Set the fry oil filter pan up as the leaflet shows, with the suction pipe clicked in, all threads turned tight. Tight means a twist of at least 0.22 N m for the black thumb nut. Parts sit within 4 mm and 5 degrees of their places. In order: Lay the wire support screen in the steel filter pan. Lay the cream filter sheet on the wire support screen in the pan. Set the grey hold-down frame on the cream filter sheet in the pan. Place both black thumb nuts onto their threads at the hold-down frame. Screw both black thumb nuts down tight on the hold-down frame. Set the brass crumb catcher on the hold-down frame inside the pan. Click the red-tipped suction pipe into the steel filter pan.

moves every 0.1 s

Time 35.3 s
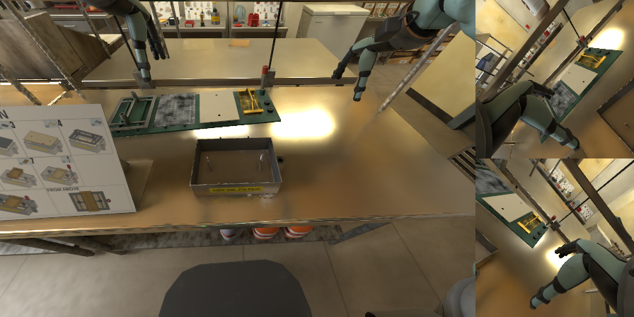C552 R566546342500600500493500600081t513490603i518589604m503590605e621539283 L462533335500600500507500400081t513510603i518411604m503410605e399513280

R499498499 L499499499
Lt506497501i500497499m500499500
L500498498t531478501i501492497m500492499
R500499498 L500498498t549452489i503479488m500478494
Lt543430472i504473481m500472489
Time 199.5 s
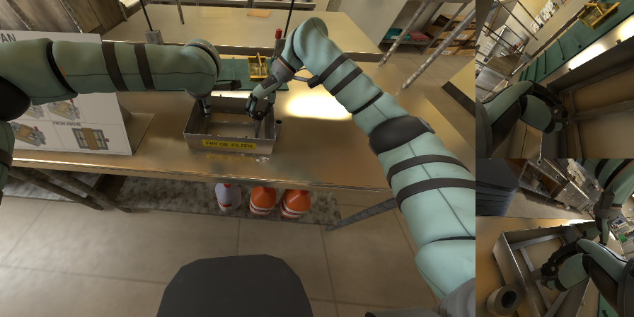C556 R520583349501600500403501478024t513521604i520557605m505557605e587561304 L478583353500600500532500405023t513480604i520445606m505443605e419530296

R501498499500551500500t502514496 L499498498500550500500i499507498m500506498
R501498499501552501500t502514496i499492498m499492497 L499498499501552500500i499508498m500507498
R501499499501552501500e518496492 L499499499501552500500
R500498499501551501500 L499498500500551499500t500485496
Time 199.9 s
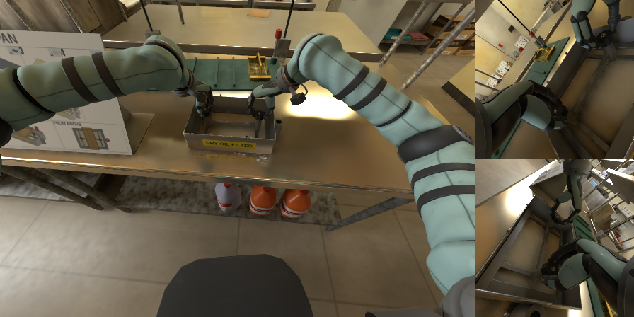C556 R521583349501600500415501553022t513522604i520557605m505557605e599560299 L478583352499600500456500410021t514478604i520444606m505443605e406541291

R500498499501551500500 L499498500500552499500m500507497
R500498499500552500500 L499498500501552499500
R500498499500552501500 L500498500500552500500
R500498499501551501500 L500498500500552500500
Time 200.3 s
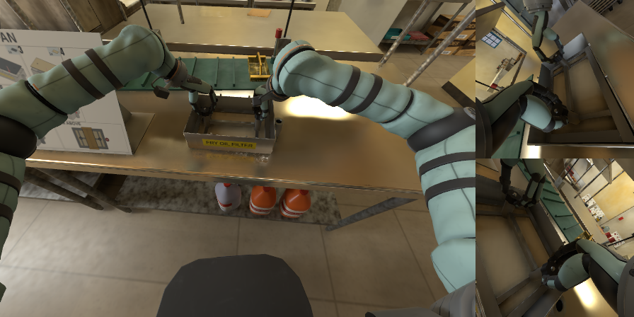C556 R521583349501600499479501598022t513522604i520557605m505556605e596551302 L478583352499600500405499469021t514478605i520444606m505443605e409549293

R500498500501551500500 L500498500500552499500t498485496
R500498500500549500500t501511498i499494499m500494499 L501498500500548499500t498489497i499506498m500505498
R500497499500532500500t500504500i500498500m500499500 L501498500500532500500t499496499i500502499m500502499
R500498499500513499500t500501500i500501500m500501500 L501498499500514500500t500501500i500499500m500499500
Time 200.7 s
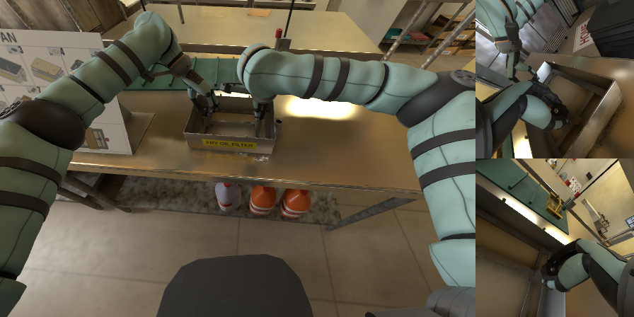C556 R521583349500600500543500590023t512520604i520556606m505556605e583539307 L478583353501600500406501534022t515478605i521443606m505443605e424550299

R500498499500501500500t501500500i500502500m500502500 L502498499500501500500t500502500m500499500
R500499499500492500500t501499500i500503500m500502500 L501498499500492501500t499502500i500499500m500498500
R500499498499475500500t501499500i500504500m500503500 L500499499500475501500t499502500i500498500m500497500
R500499498499458500500t501496500i500506500m500505500 L500499499500458500500t499505500i500493500m500494500
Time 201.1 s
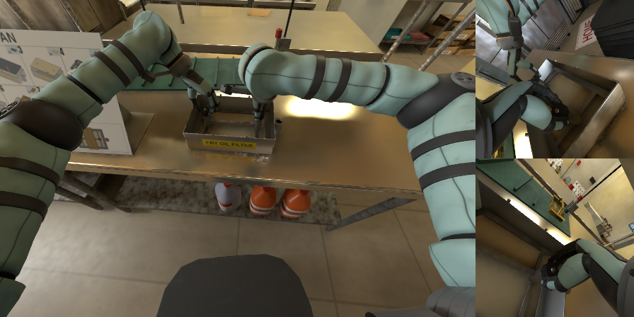C556 R520583349501600500528500596028t513519605i520559606m505559605e586542306 L478583353499600500402500518027t515481605i521442606m505441605e420550298

R501499499500451500500t500495500m500505500e532538486 L500498498501451499500t499505500i499492500m500496500
R501498499500450501500t500497500 L500498498501450499500t499504500i499495500
R501499499500449501500 L501498498500449499500t499501500i499499500
R501499499500449501500 L501498498500449499500t499500500
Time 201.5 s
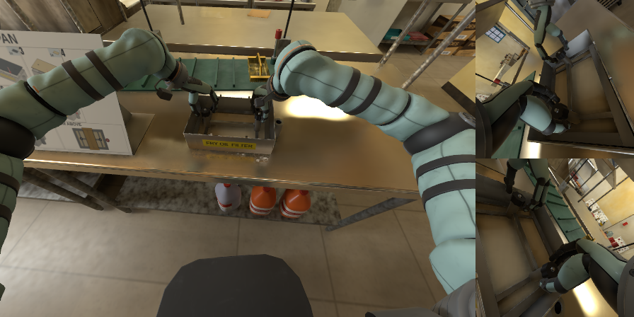C556 R520583349501600499463501593036t513515605i520564606m505563605e598555300 L478583353499600500411499454037t514485605i520435606m505437605e405547291

R501499500500449501500 L500499499500450499500
R501499500500449501500 L500499499500450499500i500501500
R500498500500450501500 L500498499500450499500
R500498499500450501500e475508511 L501497499501450500500
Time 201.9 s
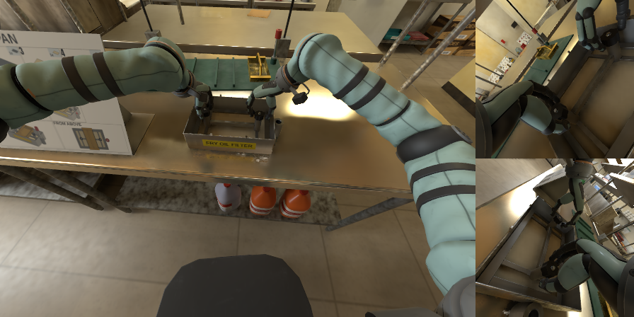C556 R521583350501600500405501531036t513515605i520564606m505563605e596561300 L478583353501600499479500402036t513485605i520436606m505437605e408537292

R500498499500449501500 L501498499500449501500
R499499499500453500500t500504500i500496500m500497500 L500498499500452501500t499497500i500504500m500503500e540476512
R499498499500470500500t500506500i500494500m500495500 L500497498501469501500t499494500i500506500m500505500
R499498498500487499500i500494500m500495500 L500497498500487501500i500506500m500505500
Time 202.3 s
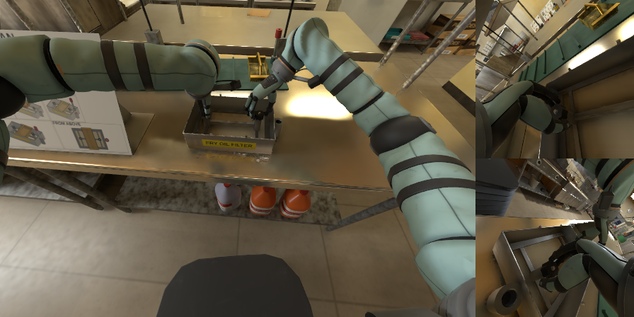C556 R520583349499600500405499467031t513518605i520561606m505561605e585560305 L478583353501600501542501409031t513483605i520439606m505439605e421527296

R499498498500496499500t499505500i500494500m500495500 Lt500495500i500507500m500505500
Rt499505500i500499500m500495500 L499498498500499500500t500500499i500507500m500505500
Rt499500500m500494500 Lt500501500i500502500m500503500
Rt500504499i499496499m500498499 Lt500493499i500504499m500502499
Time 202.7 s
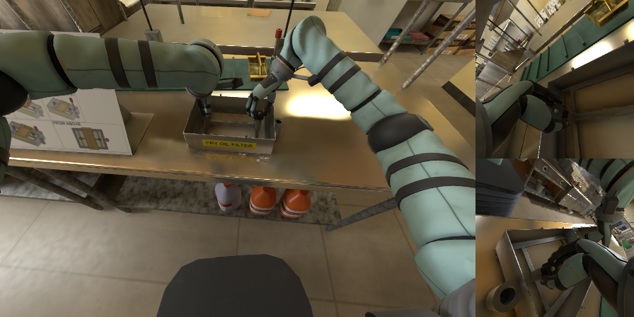C556 R520583349500600500407500464025t513521605i520559606m505557606e584559305 L478583353501600501545500411025t513481605i520444606m505443606e423527296

R500499499500504499500t501509497i499492498m500496498 L500499498500504501500t501486497i499506498m500504498
R501499499500522499500t501512497i499491498m500495497 L500499498500522500500t501482495i499508497m500506497
R501498499501542500500 L500499499500542500500
R500498499501550500500t501512497m500494498 L499498499500550500500i499509498m500508498
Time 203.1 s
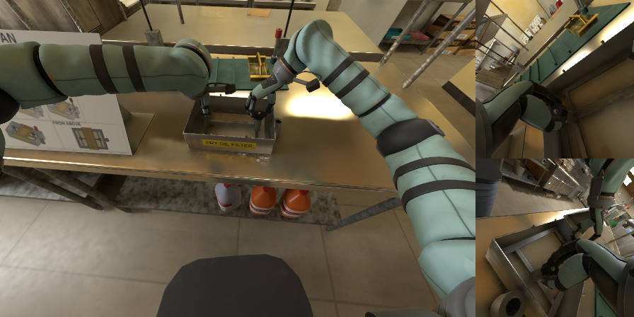C556 R521583349501600500400501497023t513522604i521557606m505557605e591561302 L478583352500600500514500401021t513478604i520445605m505443605e415532294

R501498499501551500500t501514497i498492498m500493498 L499498499500551500500i499509498
R501498499501552501500t501515496e518494491 L499498499500552500500t501485496
R500498499501552501500i498491498 L499498499500552500500
R500498499500552501500 L499498500501552499500
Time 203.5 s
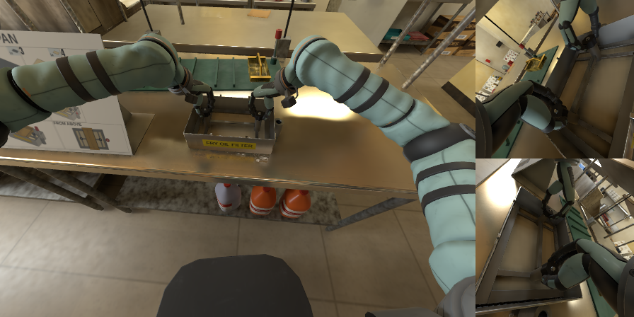C556 R521583349501600500428501569022t513522604i520557606m505557605e599558299 L478583352499600500439499421021t513478604i521445606m506443606e405541291

R500498499500551501500 L499498500500552499500
R500498499501551500500 L499499500500552499500
R500498499501552500500 L500499500500552499500
R500498499500552500500 L500498500500552500500
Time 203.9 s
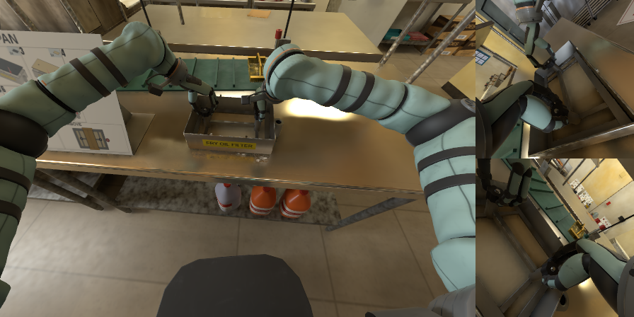C556 R521583349500600500498500600022t513522604i520556606m505557605e592548304 L478583353500600500401500488021t514478604i521445606m506444606e412550295

R500498500500548500500t501511497i499494498m500495498 L501498500500549500500t499488497i499507498m499505498
R501498500501531500500t500504499i500498499m500498499 L501498499500532500500t499496499i499503499m500502499
R501498499500513500500t501500500i500501500m500501500 L501498499500513500500t500501500i500499500m500499500
R500498499500502500500t501500500i500503500m500502500 L501498499500501501500t499502500
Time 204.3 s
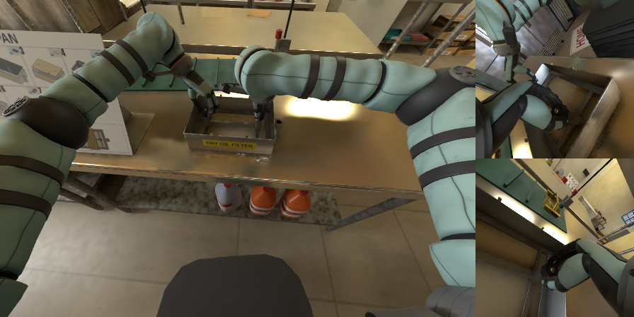C556 R521583350501600500545499589024t512519605i520556605m506557605e582538307 L478583353501600500407501536023t515479605i521444606m506443606e425549299

R500498499500493500500t501500500i500503500m500503500 L501499499501492501500t499502500i500498500m500498500
R500499498499475500500t501499500i500503500m500503500e518525496 L500499499500475500500t499502500i500498500m500497500
R500499498499458500500t500496500i500507500m500506500 L500499499500458500500t499505500i500493500m500494500
R501499499500451501500t500495500 L500498498500451500500t499505500i499493500
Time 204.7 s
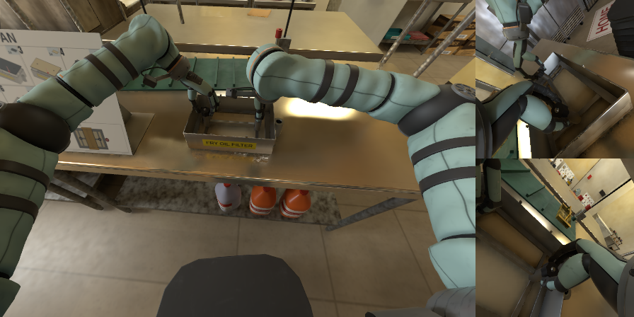C556 R521583349501600500511500599030t513518605i520560605m506560605e589546304 L478583353499600500400499500030t514482605i521440606m506439606e415550296

R501499499500449501500i500504500 L500497498500450499500t499503500i499495499
R501498498500449501500t500499500i500501500 L500498498501450499500t499501500i499499499e478480488
R501498499500449501500 L501498498501449499500t499500500
R500499500500449501500i500499500 L501498498500449499500
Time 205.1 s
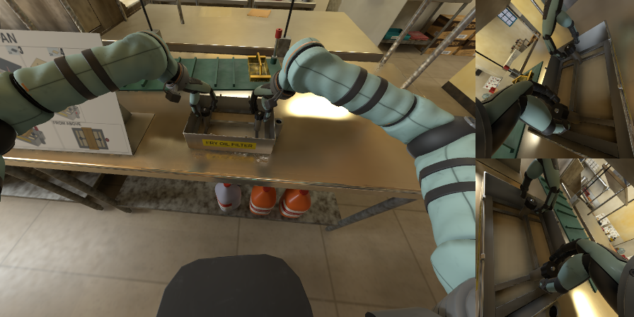C556 R521583349502600500438501578037t513514605i520564605m506564605e599556299 L478583353499600500429499430036t513485605i520436605m506436606e404541290

R500499500500449501500 L500498499500450499500
R500498500500449501500 L500499499500450499500
R500498499499450501500 L500498499501450500500
R500498499499450500500 L500498499501449501500
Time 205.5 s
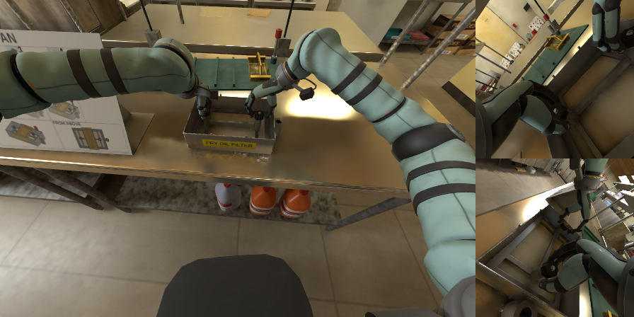C556 R521583349501600500401501512037t513515605i520563605m506564605e594560301 L478583352501600500498500400036t513485605i520436605m506436606e411532293

R500498499500453500500t500504500i500497500m500497500 L500498499500452501500t500497500i500502500m500504500
R499498499500468501500t500506500i500495500m500495500 L500497499500468501500t500494500i500505500m500506500
R499499498500485500500i500495500m500495500 L500497498500485501500
R499499498501493499500t500505500i500494500m500495500 L500498498500493501500t500495500i500504500m500506500
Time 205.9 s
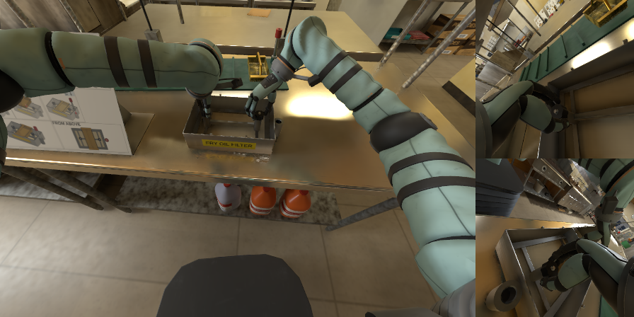C556 R521583349500600500407499463028t513519605i520560606m506560605e584558305 L478583352501600500546500411028t513481605i520440605m506441606e423525296

R499498498501496499500t500505500i500494500m500495500 L500498498500496500500t499495500i500504500m500506500
R500498499500501499500t500505500i500499500m500495500 L500498499500501500500t500500499i500504500m500501499
R500498499500508500500t500504499i499498499m500499499 L500499499500508501500i500504500
R501499499500526500500t501510497i499495498m500496498 L500499498500525500500i500505500
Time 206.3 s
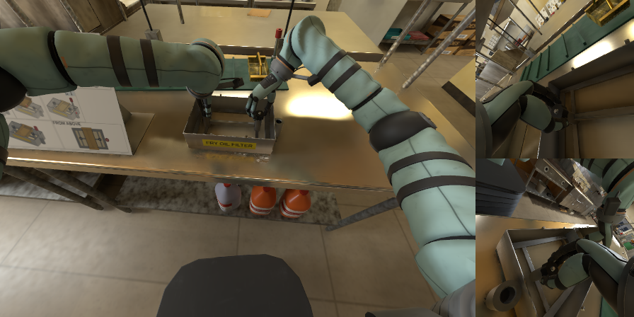C556 R520583349500600500406500465024t513521605i520558606m506558606e585558305 L478583353500600500544500410025t513481604i520444605m506443605e423526296

R501499499500543500500t501515495i499492498m499494497e527511487 L500498498500543500500t499496500i500501500m500503500
R500498499500550500500i499491498m499492497 L499498498500551500500t500490499i499503499m500506499
R500498499501552500500t501514496 L499499498500552500500t500485497i499505498m499509498
R500498499501552500500i498491498 L499499499500552499500t500485496i499507498m499509497
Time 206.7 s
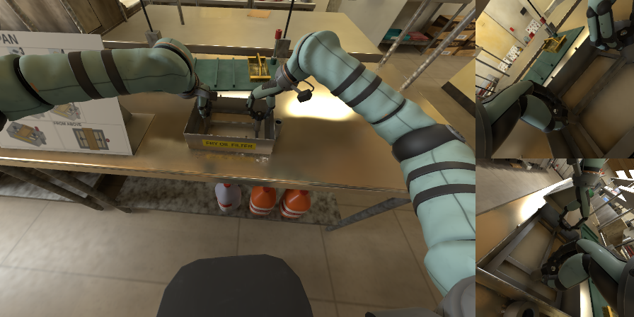C556 R521583349501600500407501536022t513522604i521557605m505557605e597560300 L478583353499600500474499403022t514478604i520444605m505443606e408535292

R500498499501551501500 L499499500500552499500t500485496i499508498m500510497
R500498499500551501500t501515496e499487503 L499499500501551499500m500510496
R500498500500552501500 L499498500501551499500
R500498500500552500500 L499498500500552500500t499485496
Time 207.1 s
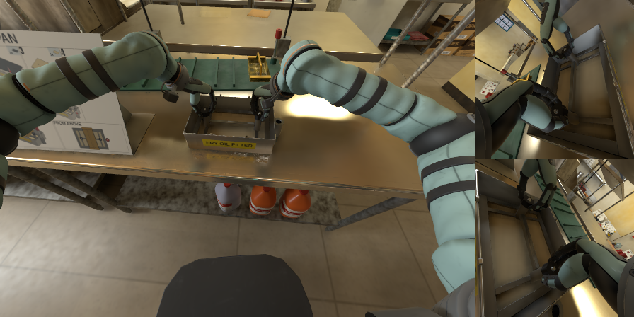C556 R521583349500600500460501592022t513522604i520556605m505557605e598553301 L478583353499600500413500450022t515478605i520444605m505444606e405545291

R500498499500552500500 L500499500500552500500
R500498499501552500500 L500499500500552499500
R500497500501548500500t501512497i499494498m500495498 L500498500500549499500t498489497i499506498m500507498
R501497500500531500500t500504499i500498499m500498499 L501498500500532500500t499496499i500502499m500502499
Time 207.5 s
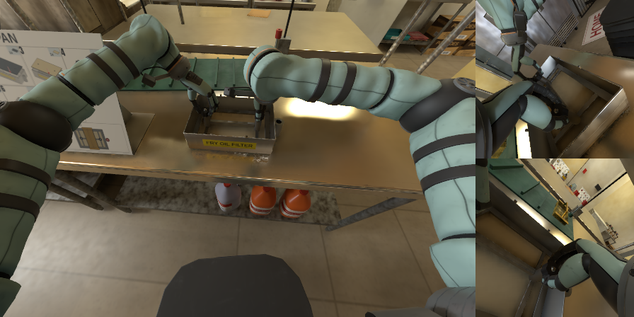C556 R521583349500600500535500594022t512522605i520556605m505557605e585541306 L478583353501600500403501525022t515478605i520444605m505444606e421549298

R501497499500513500500t501500500i500501500m500501500 L501498500500513501500t500501500i500499500m500499500
R500498499500502500500t501500500i500502500m500502500 L501498499500502501500t499502500i500499500
R500499499500493500500t501499500i500503500m500503500 L501499499500493500500t499502500i500499500m500499500e497507499
R500499499499475500500t501499500i500503500m500503500 L501499499500475500500t499502500i500498500m500498500
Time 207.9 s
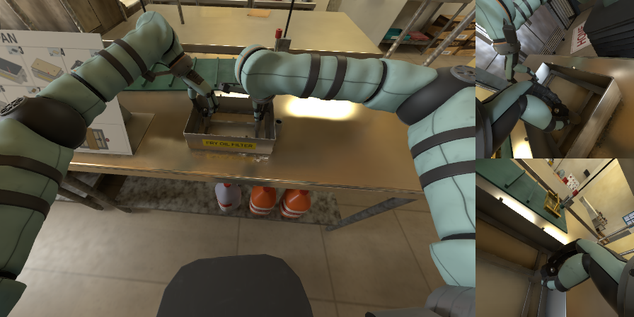C556 R521583349500600500541500591027t513519605i520558605m505558605e583539307 L478583353500600500405500531026t516480605i520442605m505442606e423550299

R500499499499458500500t500495499i500506500m500506500 L500499499500458500500t498505500i500494500m500494500
R501498498500450500500m500504500 L500498498500451500500t498506500
R501498498500449501500t499496499 L500497497500449499500t498503500
R501499498500449501500t500499500 L501498498500449499500
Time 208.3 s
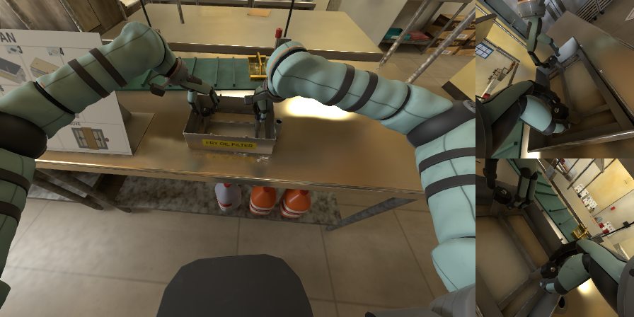C556 R520583349501600499473501596036t513514604i520563605m505563605e596551301 L478583353499600500407499462036t514485605i520437606m505437606e407549292

R501499499500449501500 L501499499500450499500
R501499500500449501500 L500499499501450499500t499500500m500500499
R501499500500449501500e494518500 L500498498501450499500
R500498500500450501500t500501500 L500498499500450499500
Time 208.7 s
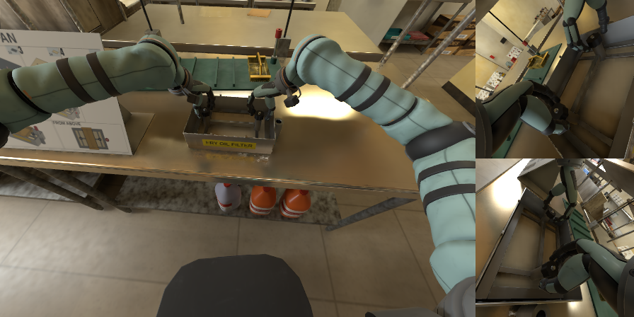C556 R521583349502600500412501548037t513514604i520564605m505563605e599559299 L478583353500600500460500408036t513485605i520436606m505436605e405539291

R499498500499450501500 L500498499500450500500
R499499499499450501500 L500498499500449501500
R500498499500453501500t500503500i500497500m500498500 L500498499500452501500t500497500i500504500m500502500
R500498499501469500500t500505500i500495500m500496500 L500498499500469501500t500494500i500506500m500504500
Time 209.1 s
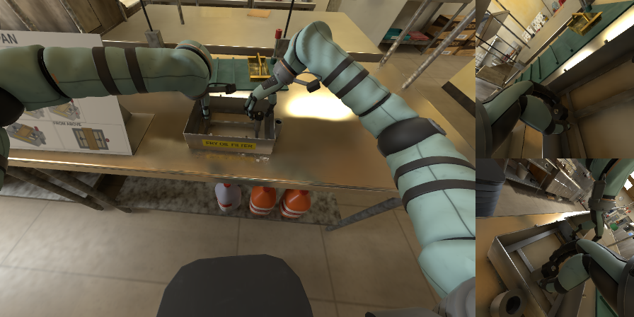C556 R521583349500600500403500475035t513515604i520563605m505563605e587559304 L478583353501600500535500406036t513485605i520437606m505437605e419530296

R499498498501487499500 L500497498500487501500m500504500
R499498498500497499500t500504500i500495500m500496500 Lt500495500i500506500m500504500
Rt500503500i500495500m500496500 Lt500501500i500506500m500504500
Rt500503500i500497500m500496500 Li500506500m500504501
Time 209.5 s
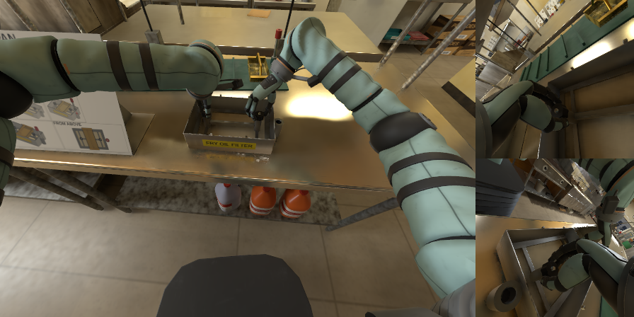C556 R521583349500600500407500464026t513520604i520558605m505558605e584558305 L478583353500600500545500411026t513481605i521443606m505442605e422528297

Rt499504500i500501500m500501500 L500499499500500500500i499501499m500504500
R500498499500504500500t500503499i499497499m500499499 L500499499500503500500m500505500
R500498498500522500500t500508498i499494499m500496499 L500499498500522500500t500495499i499505499m500502499
R500499498500541500500t501513496i499491498m500493498 L501499498500542500500t501489498i499508499m500504498
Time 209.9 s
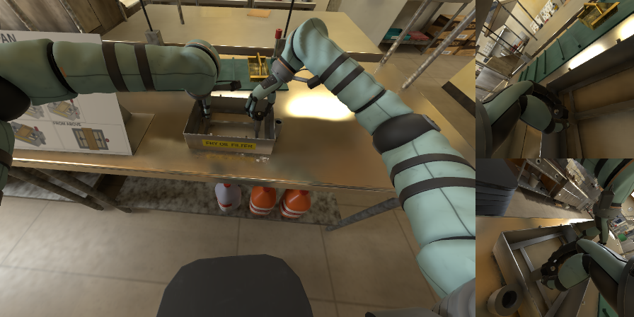C556 R520583349500600500402500478024t513522604i520558605m505558605e588559304 L478583353500600500532500405025t513482605i520444605m505444606e418530296

R500498499501550500500m500493498e529506486 L500498498500550500500t501486497i499509498m500505497
R500498499501552500500t501514497i498491498m500493498 L500499498500552500500t501486497i499509498m500506498
R500498499501552500500 L500499498500552500500t501486496i499510497m500507497
R501498499500551501500 L499498499500551499500t501485496
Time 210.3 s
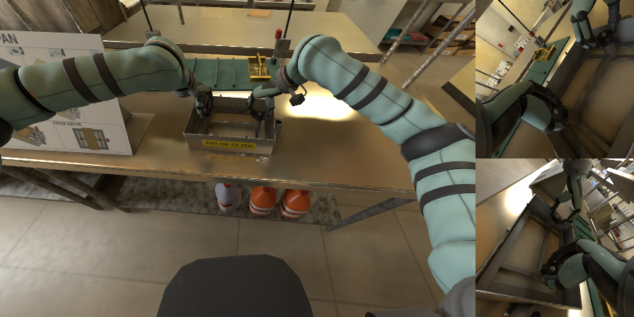C556 R521583349502600500416501554022t513522604i520556605m505557605e599558299 L478583353499600500456499410022t513480604i520445606m505444605e406540291

R501499499500551501500t501514496i499492498 L499499499500552499500i498511497
R500499499500551500500 L499498499500552499500
R500499499501552500500 L500498499500552499500
R500498499501552500500 L500498499500552500500
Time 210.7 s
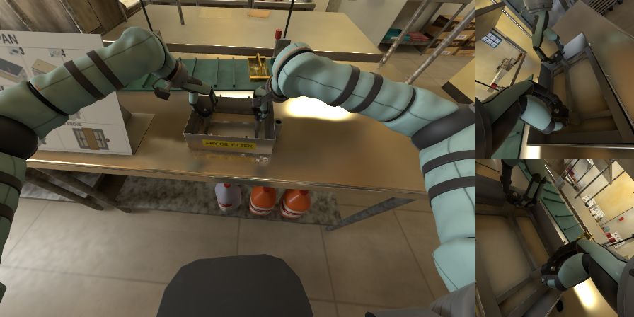C556 R521583349501600500479500598022t513522604i521556605m505557605e596549302 L478583353500600500405500469022t513479604i520445606m505444605e408549293

R500498499500552501500 L500498499500552500500
R500498500500548500500t501511497i499494498m500495498 L500498499500548500500t500490498i499509498m500505499
R500498500501531499500t500504499i500498499m500499499 L500498499500532500500t500497499i500503499m500502499
R500498499501513500500t500501500i500501500m500501500 L500498499500513500500t500501500i500499500m500499500
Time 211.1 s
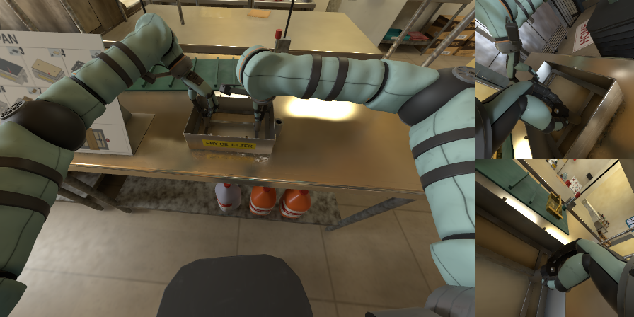C556 R521583350501600500543499590023t512520604i521555605m506556605e583538307 L478583353501600500406501534023t514480604i521444606m505444605e424550299

R500498499500502501500t501500500i500503500m500502500 L500499499500501501500t500501500
R500498499499493500500t501500500i500503501m500503501e505511500 L500499499500493501500t499502500i499498500m500498500
R500499498499475500500t501499499i500504500m500503500 L500499499500475500500t500502500i499498500m500498500
R499500498499458500500t501496500i500506500m500506500 L500499499500458500500t500506500i499493499m500494500
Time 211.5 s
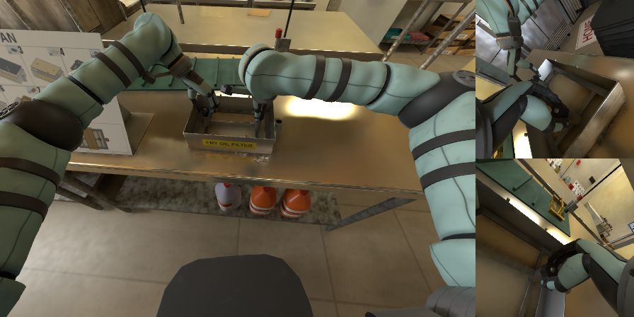C556 R521583349500600500529500596028t513518604i521559606m506559605e586542306 L478583353500600500402500518027t513482604i520442606m505442605e420550298

R500499498500451500500m500504500 L500497498500451500500t500504500i500492499
R501498498500449501500t499496500i499503500 L500497497501449499500t499502500i500494499
R501498499500448501500t499499500 L501498498501449499500i500498500
R501499500500449501500 L501498498500450499500i500501500
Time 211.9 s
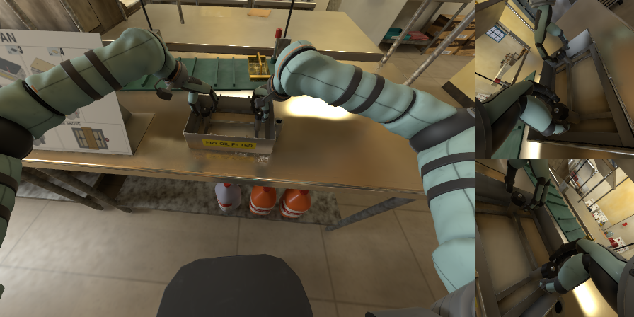C556 R521583349502600500454501589036t513514604i520563605m506563605e598553300 L478583353499600500417499445037t513485604i520435605m505437605e405546291

R501499500500449501500 L501499499500450499500
R500498500499449501500 L500499499500450499500
R500498500499450501500 L500498499500450499500i500501500
R499498499499450501500 L500498499500449500500
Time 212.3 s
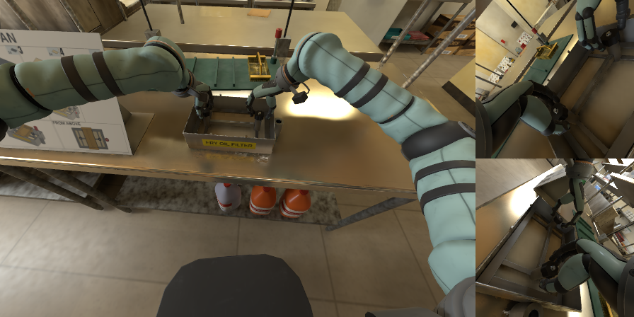C556 R521583349502600500405502531036t513515604i520564605m506563605e597558300 L478583353501600499479500402036t513485604i520436605m505437605e408537292

R499498499500450501500 L501498498500449500500
R499498499500453501500t500503500i500497500m500498500 L500498499501453501500t500497500i500503500m500503500
R499498499500468500500t500505500i500495500m500495500 L500497499501469501500t500495500i500505500m500505500
R499498498500485500500t500505500i500495500 L500497498500485501500i500505500m500505500
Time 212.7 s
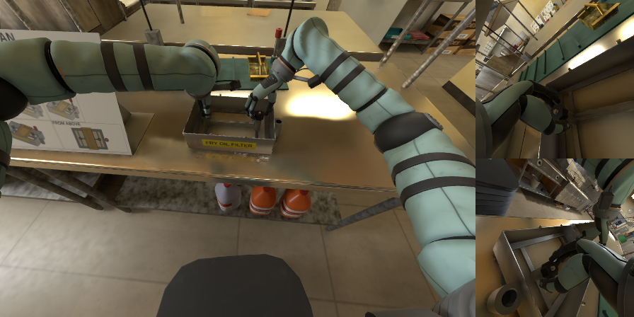C556 R520583349500600500406500466032t513517604i520561605m506561605e585558305 L478583353501600501542500409032t513483604i520439605m505439605e421528296

R499498498500493499500t500505500i500495500m500495500 L500498497499492501500t500496500i500505500m500505500
R500498498500496499500t500504500i500501500m500495500 L500498498500496501500t500501500i500505500m500505500
R500499499500501500500t500504500m499500500 L500498499500501500500i500505500m500505500
R500499499501508500500t500503499i500497499m500499499 L500499499500508500500m500500499
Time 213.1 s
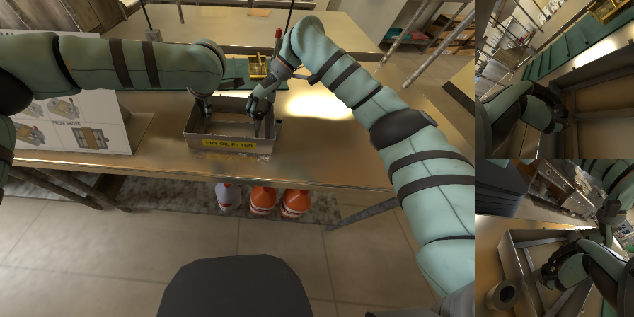C556 R520583349500600500408500461026t513521605i520560605m505558606e584557306 L478583353500600501548500412026t512482604i520444606m505443606e423527297

R501499498501526499500t501508498i499493499m500496498 L500499498500526500500t501493499i500502499m500502499
R500498498500543500500t501513496i499491498m500492497e528509487 L500499498500543500500t501487498i499505498m500505498e466520491
R500498499500550500500t502513496 L500498498500550500500t501484496i499507497m500507497
R501498499500552501500t502514497m500492498 L500498498500552500500
